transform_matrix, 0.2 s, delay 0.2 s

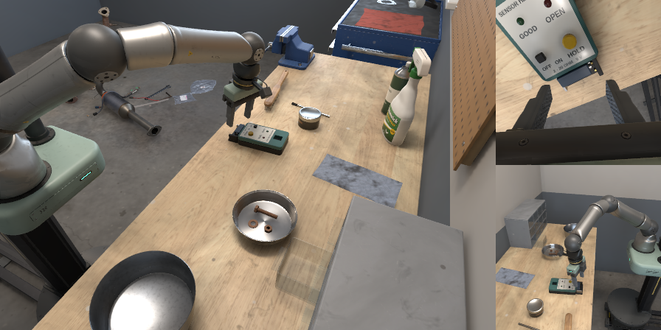R 466 449 953, -16 0 -99, -34 -94 5, 63. Camera 831 -245 1484, -32 66 -68, 90 44 0
matrix: 0.928 -0.338 -0.157 0.466 -0.341 -0.940 0.005 0.449 -0.149 0.049 -0.988 0.953; gripper: 0.063

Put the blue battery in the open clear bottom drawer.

matrix: 0.984 0.027 -0.176 0.463 0.025 -1.000 -0.011 0.448 -0.176 0.006 -0.984 0.953
